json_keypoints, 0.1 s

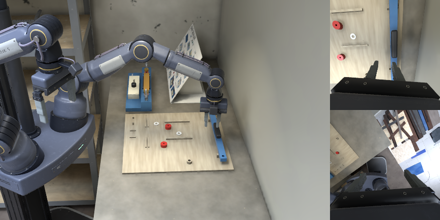R 381 -231 520, 0 0 -100, 0 -100 0, 110. L 615 407 125, -1 0 -100, 93 36 -1, 38. Base. Camera 1055 -919 1138, -37 74 -56, 89 45 0
{"right": {"points": [380.8, -230.5, 640.2, 380.7, -165.6, 520.2, 380.7, -295.6, 520.3]}, "left": {"points": [615.8, 407.4, 244.6, 641.9, 418.0, 124.3, 587.8, 396.8, 124.8]}, "base": [0.0, 0.0, 0.000]}

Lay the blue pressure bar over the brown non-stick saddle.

{"right": {"points": [380.8, -230.7, 640.2, 380.7, -165.7, 520.2, 380.7, -295.7, 520.2]}, "left": {"points": [654.2, 395.2, 230.5, 679.5, 409.4, 110.5, 628.6, 381.4, 110.5]}, "base": [0.1, 0.1, 0.000]}
